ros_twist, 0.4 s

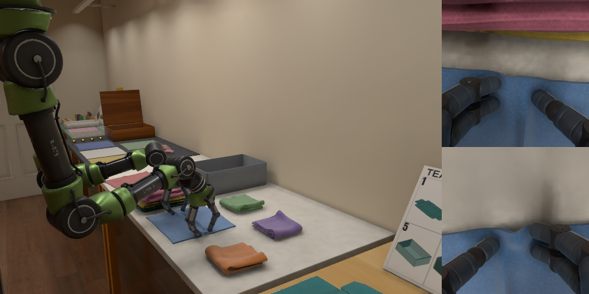R 540 -102 19, 1 0 -100, -100 -4 -1, 28, tips 0 -24 146, 12 22 146, -12 21 146. L 531 114 19, 0 0 -100, 100 4 0, 29, tips 0 24 146, 12 -22 146, -12 -22 146. Base. Camera 64 -1133 538, 46 86 -21, 88 -47 -3

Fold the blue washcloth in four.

right_twist: {linear: {x: 0.000, y: 0.000, z: 0.000}, angular: {x: 0.00, y: 0.00, z: 0.00}}
right_gripper: {position: 0.000}
right_thumb: {thumb_x: 0.000, thumb_y: 0.062, thumb_z: -0.028}
right_index: {index_x: 0.000, index_y: -0.051, index_z: -0.018}
right_middle: {middle_x: 0.000, middle_y: -0.051, middle_z: -0.017}
left_twist: {linear: {x: 0.000, y: 0.000, z: 0.000}, angular: {x: 0.00, y: 0.00, z: 0.00}}
left_gripper: {position: 0.000}
left_thumb: {thumb_x: 0.000, thumb_y: -0.078, thumb_z: -0.034}
left_index: {index_x: 0.000, index_y: 0.060, index_z: -0.022}
left_middle: {middle_x: 0.000, middle_y: 0.061, middle_z: -0.022}
cmd_vel: {linear: {x: 0.000, y: 0.000}, angular: {z: 0.000}}
